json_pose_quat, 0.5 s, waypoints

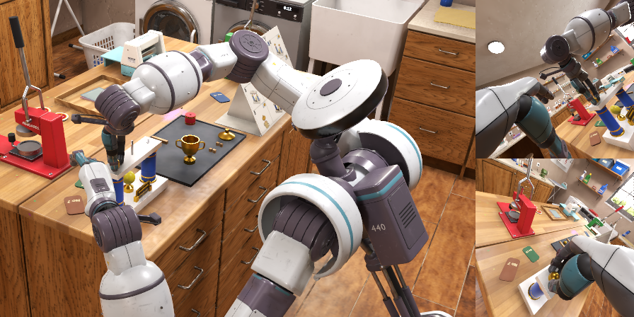R 666 242 176, 1 0 -100, 62 -78 1, 13, tips 21 42 152, 34 75 154, 9 75 154. L 565 431 222, 69 -31 -66, -60 28 -75, 119, tips 21 14 152, 30 -130 154, 6 -130 154. Base. Camera -403 1302 1081, 47 -73 -51, -81 -58 8
{"right": {"position": [0.666, 0.242, 0.176], "rotation": [0.002, 0.944, 0.331, 0.004], "gripper": 0.013, "thumb": [0.021, 0.042, 0.152], "index": [0.034, 0.075, 0.154], "middle": [0.009, 0.075, 0.154]}, "left": {"position": [0.565, 0.431, 0.222], "rotation": [0.226, -0.492, 0.766, -0.347], "gripper": 0.119, "thumb": [0.021, 0.014, 0.152], "index": [0.030, -0.130, 0.154], "middle": [0.006, -0.130, 0.154]}, "base": [0.000, 0.000, 0.000]}

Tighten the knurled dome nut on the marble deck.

{"right": {"position": [0.666, 0.242, 0.182], "rotation": [0.001, 0.858, 0.513, 0.003], "gripper": 0.017, "thumb": [0.021, 0.039, 0.152], "index": [0.034, 0.077, 0.154], "middle": [0.009, 0.077, 0.153]}, "left": {"position": [0.565, 0.430, 0.222]}}
